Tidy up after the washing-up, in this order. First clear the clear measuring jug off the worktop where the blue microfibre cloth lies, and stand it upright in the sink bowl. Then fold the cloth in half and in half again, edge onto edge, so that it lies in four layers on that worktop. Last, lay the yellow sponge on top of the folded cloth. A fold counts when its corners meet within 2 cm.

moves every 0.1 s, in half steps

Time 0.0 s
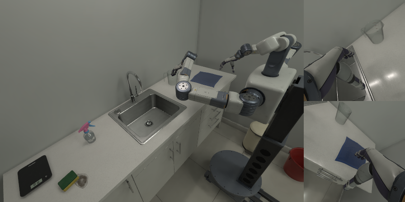C537 R654666552500600500431500573096t515488623i521606624m504606625r487607622l472604602e754623528 L542656528500600500569500428096t515512623i521394624m504394625r487393622l472396602e533631434

hold
B500500494
B501500480
B502500462
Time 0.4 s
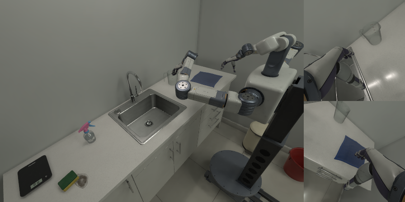C537 R658666552500600500434500575096t515488623i521606624m504606625r487607622l472604602e757623526 L545656532500600500566500425096t515512623i521394624m504394625r487393622l472396602e533632437

B501500447
B500500441
B500500441
B500500450
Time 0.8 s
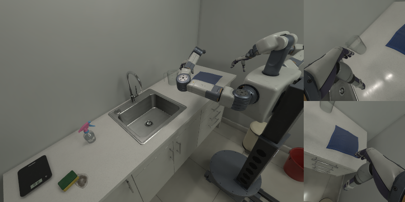C537 R681666552500600500448500585096t515488623i521606624m504606625r487607622l472604602e772623509 L566656551500600500552500415096t515512623i521394624m504394625r487393622l472396602e537631458

B500500464
B500500484
hold
hold
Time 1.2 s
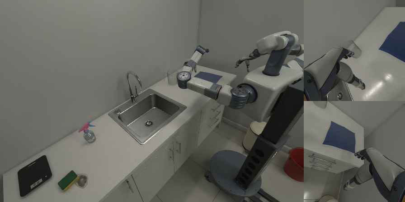C537 R686666551500600500452500587096t515488623i521606624m504606625r487607622l472604602e778623502 L572656555500600500549500413096t515512623i521394624m504394625r487393622l472396602e539631467

hold
hold
hold
hold
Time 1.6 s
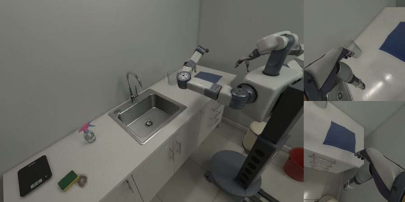C537 R686666550500600500451500587096t515488623i521606624m504606625r487607622l472604602e777623502 L572656555500600500549500413096t515512623i521394624m504394625r487393622l472396602e539631466

L502502502500500496500
L505506509501498492500
L512510515504496484500e502500502
L520512522504492478500e502496500
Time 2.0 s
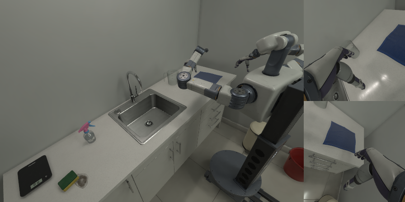C537 R686666550500600500451500587096t515488623i521606624m504606625r487607622l472604602e777623502 L574657557507600502550498413096t515512623i521394624m504394625r487393622l472396602e540632467

L523514529507490471500e504498504
L528514535508488463500e505502507
L532516542509484455500e505506507
L533514548510478447500e507504509
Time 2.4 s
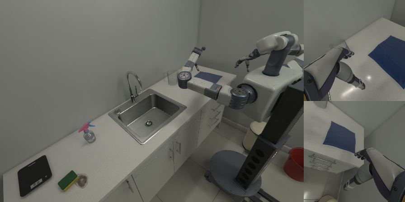C537 R686666550500600500451500587096t515488623i521606624m504606625r487607622l472604602e777623502 L580660565533594508556488418096t515512623i521394624m504394625r487393622l472396602e541632468

L532508554511474441500e507502509
L530502560511470435500e506502505
L527496567512464427500e507506507
L526490571511456419500e511510511
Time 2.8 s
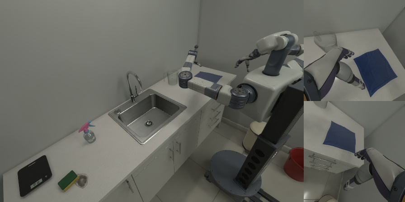C537 R686666550500600500451500587096t515488623i521606624m504606625r487607622l472604602e777623502 L588659578568569526562465430096t515512623i521394624m504394625r487393622l472396602e542633470

L533488570508452408500e511512511
L541492563501450400500e514520516
L544492557495450395500e514528516
L538496553490452394500e518532518
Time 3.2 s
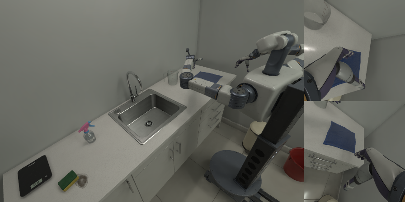C537 R686666550500600500451500587096t515488623i521606624m504606625r487607622l472604602e777622502 L596655591584515553545427449096t515512623i521394624m504394625r487393622l472396602e545636473

L527500551486450390500e518532516
L510504551483448383500e518528516
L497510548479448381500e520528518
L479516548477446379500e522528519
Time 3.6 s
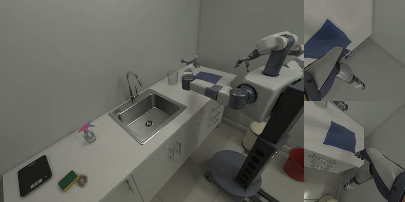C537 R686666550500600500451500587096t515488623i521606624m504606625r487607622l472604602e777623502 L597654602552467579490406468096t515512623i521394624m504394625r487393622l472396602e549642476

L464498550480444371500e526528519
L440454554493442362500
L422402552507442364500e530488521
L403376542515442365500e530474523
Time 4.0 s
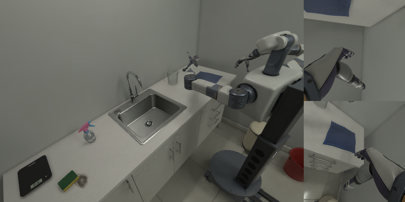C537 R686666551500600500451500587096t515488623i521606624m504606625r487607622l472604602e777623502 L582642613480455587431444454096t515512623i521394624m504394625r487393622l472396602e554645480

L396388527516444369500e530470521
L396410513516446373500e530468521
L405440502516448377500e530466519
Re500502500 L417466491515450383500e530468517
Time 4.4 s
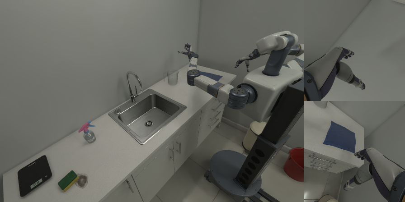C537 R686666550500600500451500587096t515488623i521606624m504606625r487607622l472604602e777623502 L560628614424491565434513426096t515512623i521394624m504394625r487393622l472396602e560638484

L432484482514452389500e530466517
L445496474511452397500e530468517
L455518467509452402500e527474513
L464546462506450410500e527486513
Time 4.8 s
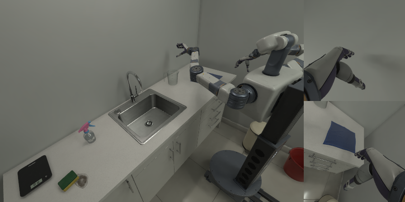C537 R686666550500600500451500587096t515488623i521606624m504606625r487607622l472604602e777623502 L549632608420545539485549414096t515512623i521394624m504394625r487393622l472396602e566633487

L468570458503448420500e523490511
L477580457501448432500e523496511
L483578456500450442500e521500510
L491572457501454450500e517502510
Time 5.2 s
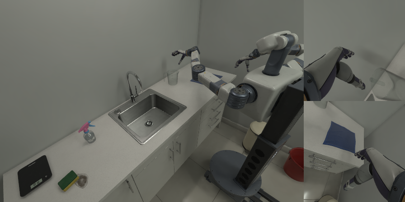C537 R686666550500600500451500587096t515488623i521606624m504606625r487607622l472604602e777622502 L545649598439578516537545419096t515512623i521394624m504394625r487393622l472396602e570632489

L494560459501458458500e515504508
L498546464500464468500e513502507
L502540468499470474500e510502505
L503530476498478482500
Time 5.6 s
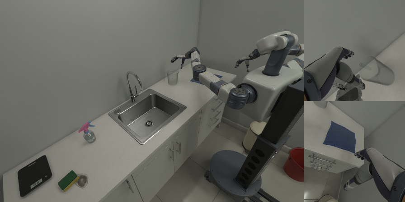C537 R686666550500600500451500587096t515488623i521606624m504606625r487607622l472604602e777623502 L545658591455589503564535431096t515512623i521394624m504394625r487393622l472396602e572633490

L502518484499484488500
L501510492
L500504496
L500500500500500498500
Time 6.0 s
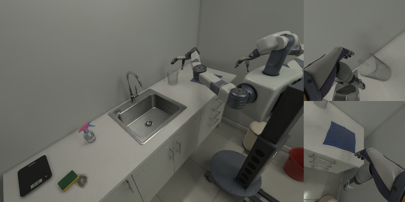C537 R686666551500600500451500587096t515488623i521606624m504606625r487607622l472604602e777623502 L546660589458591501568532434096t515512623i521394624m504394625r487393622l472396602e572633490

L500500500
hold
hold
hold
Le504516504
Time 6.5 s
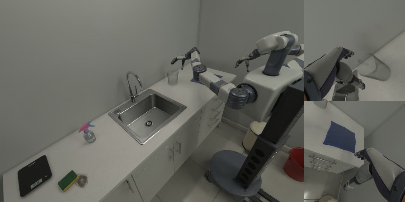C537 R686666550500600500451500587096t515488623i521606624m504606625r487607622l472604602e777623502 L546660589459591501569531434096t515512623i521394624m504394625r487393622l472396602e572633490

Le510526505
Le511530505
Le513530506
Le515534506
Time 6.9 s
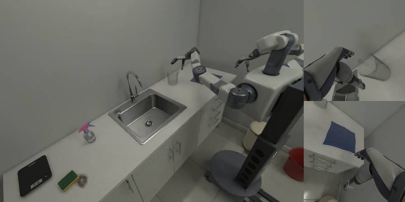C537 R686666550500600500451500587096t515488623i521606624m504606625r487607622l472604602e777622502 L546660589459591501569531434096t515512623i521394624m504394625r487393622l472396602e573635490

Le523548509
Le523544507
Le519526506
hold
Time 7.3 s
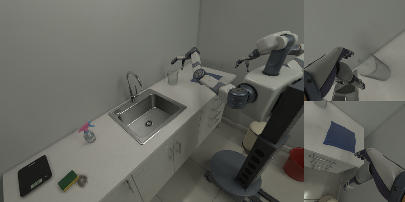C537 R686666551500600500451500587096t515488623i521606624m504606625r487607622l472604602e777622502 L546660589459591501569531434096t515512623i521394624m504394625r487393622l472396602e577643491

hold
hold
R492486501t500502501i500498501m500498500r500498500l500498501 L500504500t500498501i500502501m500502500r500502500l500502501
R484470502t500506502i500497501r500494500l500496502e482574550 L500508500t500494502i500503501r500506500l500504502
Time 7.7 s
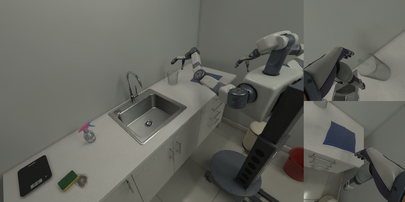C537 R686665550500600500452500587096t515488623i521605624m504606625r487606622l472604603e777623503 L546660589459591501569531434096t515512623i521395624m504394625r487394622l472396603e578644491

R477460506t500521504i500490503m500494501e463624580 L500510500t500479504i500510503m500506501
R479462506t500506501i500494501m500495500r500495500l500499501e440640592 L500510502t500494501i500506501m500505500r500505500l500501501
R479462506i500497500m500496500r500497500e430612587 L500508500i500503500m500504500r500504500e494498501
R479462504t500495498i500502498m500496499r500495500l500496502 L498510498t500505498i500498498m500504499r500505500l500504502e490494499
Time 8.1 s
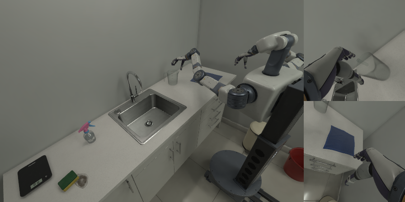C537 R682657551499600500452500587084t515498625i521595627m504600626r488599622l472601604e768647519 L546662589459591501569531434084t515502625i521405627m504400625r488401622l472399604e577645491

R478458502m500496500r500496500l500498501e441526558 L498508498500500502500i500496498m500504500r500504500l500502501e490496499
R478458500t500504499i500499498m500495500r500495500l501494503e448506551 L498508498t500496499i500501498m500505500r500505500l501506503e494498501
R478462502t500501499m500495500r500496500l500499501e455496545 L500510498t500499499m500505500r500504500l500501501e494502501
R479460506t500503500i500508498m500495500r500495500l500495502e464478534 L500508500t500497500i500491498m500505500r500505500l500505502e492498501
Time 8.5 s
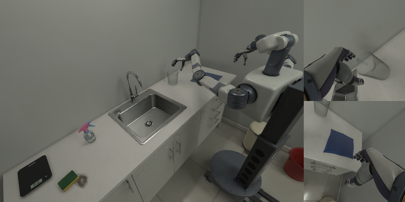C537 R677649552500600500451500587079t515500625i521593626m504594625r488593622l472596607e757649529 L546664589458591501568532434079t515500625i521407626m504406625r488407622l472404607e575645491

R479464504t500504500m500495500r500496500l500496502e471474529 L500510500t500496500m500505500l500504502e494498499
R482468502i500507499m500495500r500495500l500495502e477474522 L500510498m500505500r500505500l500505502e494498501
R486476502t500504500m500495500r500496500l500497501e484478514 L500510498t500496500m500505500l500503501
R490484501t500504500m500495500r500495500l500494501e491486509 L500514500t500496500m500505500r500505500l500504501
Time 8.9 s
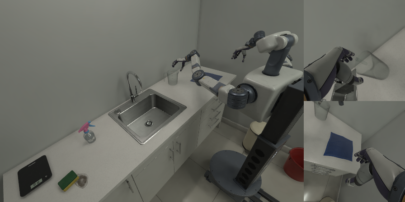C537 R674643552500600500451500587077t515504625i521604625m504588625r488588622l472590609e753644533 L546666589458591501568532434076t515496625i521398625m504412625r488412621l472410609e574644490

R494490501t500504500m500495500r500496500e496484504 L500518500t500496500m500505500r500504500l500504500
R494492501t500504500m500495500r500495500l500496500e498486502 L500518500t500496500m500505500r500505500l500504500e494502499
R494490501t500503500m500496500r500496500l500497500e498486502 L500516500t500497500m500504500r500504500l500504500e494496501
R494490501t500509500m500495500r500495500l500496500e496488504 L498512500t500491500m500505500r500505500l500504500e496496502
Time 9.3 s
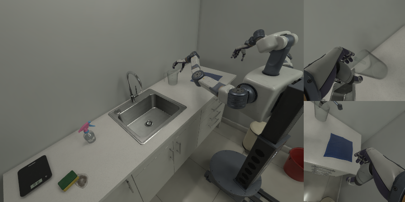C537 R672641553500600500452500587069t515508625i521604625m504582625r488582622l472583610e752641534 L546669589458591501568532434069t515492625i521398625m504418625r488418622l472416609e573645490

R494490501t500504500i500497501m500499500r500506500l500505500e496488504 L500516500t500496500i500501501m500501500r500495500l500496500e498500502
R494490501t501516498i500490502m500495499r500506500e496486504 L500516500t501484498i500509502m500504499r500494500e496502500
R494490501t500503500i500491500m500495500r500495500l500498499e498486502 L500516500t500497500i500508500m500505500r500505500l500503500e496502500
R494490499t500503500i500491499l500490500e498488502 L500514500t499497500i500509499r500508500l500511500e496500500
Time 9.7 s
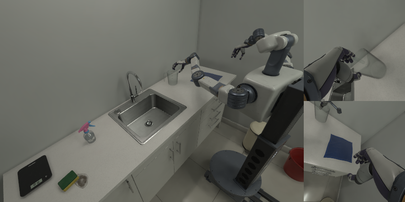C537 R671639553500600500451500587050t516520624i521594627m504576625r488584622l472586610e751639535 L546672589458591501568532434051t516480624i521406627m504423625r488416622l472414610e573645490

R496494500i500493499r500495500l500491499 L500510500i500506499r500505500
Ri500490500r500496500l500497499 Li500509499r500504500l500502499
Ri500488500l500499500 Li500511500l500500499
Ri500489500 Li500511500
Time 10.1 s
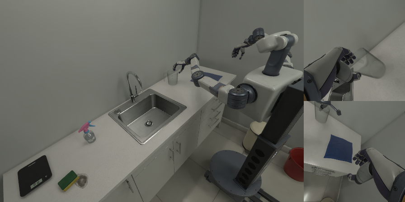C537 R671638553500600500451500587045t515519624i521582626m504575625r488576622l472578609e751638535 L546674589458591501568532434045t515481624i521417625m504425625r488424622l472422609e572645489

Rt500507499i500498500m500498500 Lt501492499i500503500m500503500l500501500
Rt501523495i500492499m500494499 Lt502475494i500509499m500507498
Rt500506499i500495499m500498499 L498508500t500496500i500504500m500501500
Rt499492501i500497500m500502500 L498524500t499509501m500497500e498502502
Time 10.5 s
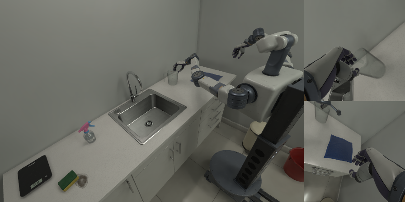C537 R671638553500600500451500587023t516533622i521573625m504571625r488575622l472577609e751638535 L546674589458591501568532434023t516466622i521426625m504430624r488425622l472423609e572646489

L498538500e496504500
L500538500t500508501e496502500
L500528500
L500512500
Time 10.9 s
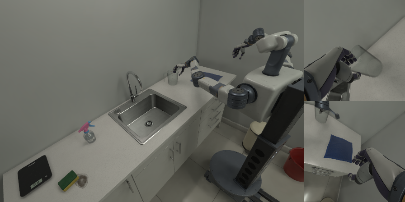C537 R671638553500600500451500587039t514520624i521574625m504574625r488575622l472577609e751638535 L545681589458591501568532434040t515480624i521426625m504426625r488425622l472423609e572646489

hold
hold
Lt500494500i500505500m500504501r500505500l500506500
hold
Lt500495500i500505500m500505500r500505500l500506500
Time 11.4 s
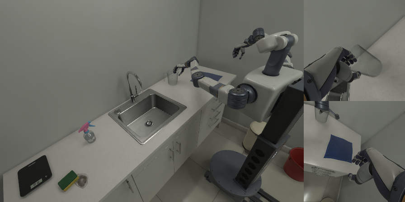C537 R671638553500600500451500587039t514520624i521574625m504574625r488575622l472577609e751638535 L545681589458591501568532434033t515476624i521429625m504429626r488429622l472428609e572647489

Lt500496500i500505500m500506500r500505500l500505500
Lt500496500i500505500m500506500r500505500l500505500
Lt500496500i500505500m500505500r500505500l500505500
Lt500496500i500506500m500506500r500505500l500505500
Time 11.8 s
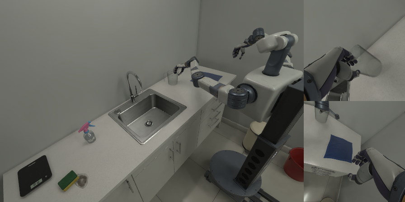C537 R671638553500600500451500587039t514520624i521574625m504574625r488575622l472577609e751638535 L545681589458591501568532434021t515472624i521435626m504436626r488435622l472434609e572647489

Lt500496500i500506500m500506500r500505500l501505500
Lt500496500i500506500m500506500r500505500l501505500
Lt500495500i500506500m500506500r500505500l500505500
Lt500495500i500506500m500506500r500505500l500504500
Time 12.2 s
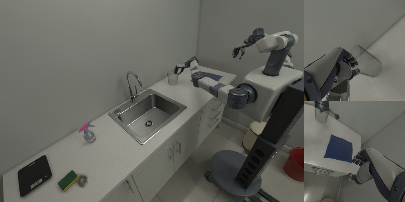C537 R671638553500600500451500587039t514520624i521574625m504574625r488575622l472577609e751638535 L545681589458591501568532434009t515467625i521443626m504443626r488441622l473441609e572646489

Lt500495500i500506500m500506500r500506500l500505500
Lt500495500i500505500r500500499l500505500
Lt501488496i500507497m500503498r500503499l500506500
Lt502477490i499513494m500505496r500504498
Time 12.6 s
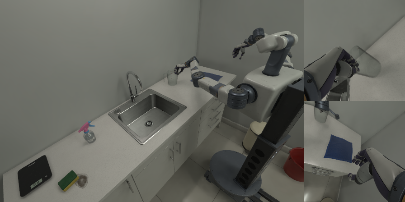C537 R671638553500600500451500587039t514520624i521574625m504574625r488575622l472577609e751638535 L545681589458591501568532434000t515463625i521448626m504448626r488443622l472447609e572646489

Lt504469484i499516491m500508494
Lt503471485m500508495
Lt503472486i500519491m501509496l500502500
Li502521491
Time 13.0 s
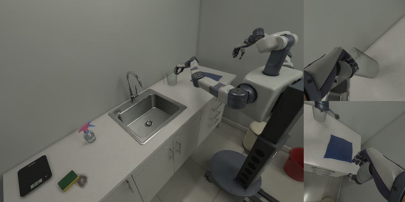C537 R671638553500600500451500587039t514520624i521574625m504574625r488575622l472577609e751638535 L545681589458591501568532434000t516459623i518446625m503448624r487447620l472450609e572647489

hold
hold
L498500496500508500500
L497500492500516500500
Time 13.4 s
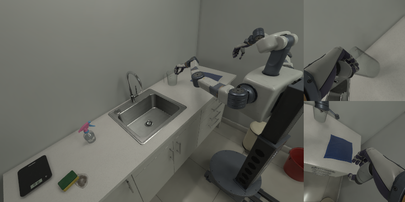C537 R671638553500600500451500587039t514520624i521574625m504574625r488575622l472577609e751638535 L546681589459591501567531433000t517459623i520447626m504449625r487446621l472451609e571647489

L494500485500524500500t501473486
L492500483500528500500
L492500485500526500500e440504463
L493500489500520500500t501477490i499516493m500507497
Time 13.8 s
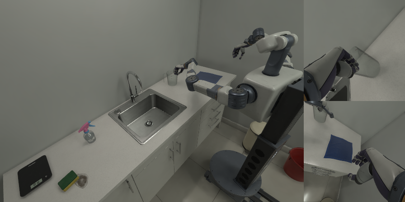C537 R671638553500600500451500587039t514520624i521574625m504574625r488575622l472577609e751638535 L544681586459591508555531423000t516460623i520447626m504449625r487446621l472451609e558649482

L496498496500512500500t500492497i500506498m500502499r500501500
L500500498t500501500i501499500m500499500r500499500l500499500
Lt501503500i502497500m500497500r500496500l500496500
Lt500504500i500495500m500495500r500495500l500495500
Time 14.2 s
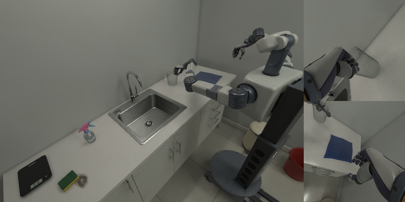C537 R671638553500600500451500587039t514520624i521574625m504574625r488575622l472577609e751638535 L544681586460591510551531420001t516462624i520445626m504447625r487445621l472450609e555649480

Ll500496500
Lr500499500
Lt499500500i501498500m500497500r500499500l500494500
Lt499503500i501496499m500495500r500496500l500492500
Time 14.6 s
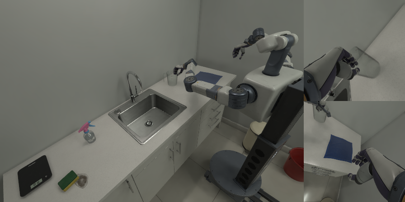C537 R671638553500600500451500587039t514520624i521574625m504574625r488575622l472577609e751638535 L544681586460591510551531420009t516465624i520441626m504442625r487441621l472445609e555649480

hold
Lm500497500l500494500
hold
Lt500504500i500497500m500496500r500497501l500494500
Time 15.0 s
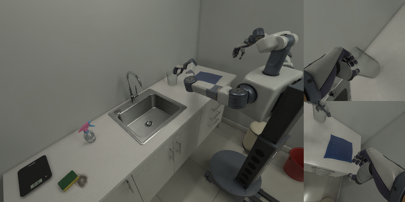C537 R671638553500600500451500587039t514520624i521574625m504574625r488575622l472577609e751638535 L544681586460591510551531420015t515468624i521438625m504438625r487437621l472436609e555649480

hold
Lr500497500
L502500502500496500500
L503500506500488500500
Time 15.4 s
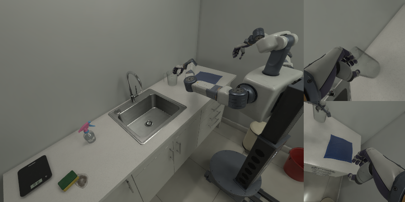C537 R671638553500600500451500587039t514520624i521574625m504574625r488575622l472577609e751638535 L544681586460591510552531420022t515471624i521435625m504434625r487434621l472432609e556649480

L507500511500480500500t500500501
L506500515500476500500
L508500515500476500500
L505500511500478500500r500502500l500502500
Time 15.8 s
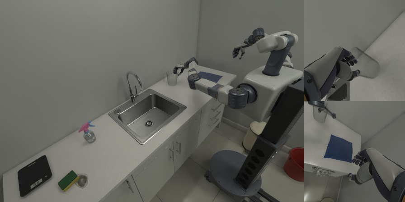C537 R671638553500600500451500587039t514520624i521574625m504574625r488575622l472577609e751638535 L545681588459591504563531428022t515472625i521435625m504434625r487434621l472432609e565647486

L503498506500482502500t500492498i500503500m500502500e544480521
L502498504500488502500t500498500i500502501
Lt501491497i500503499m500502499
Lt500502501i501500500m500501500
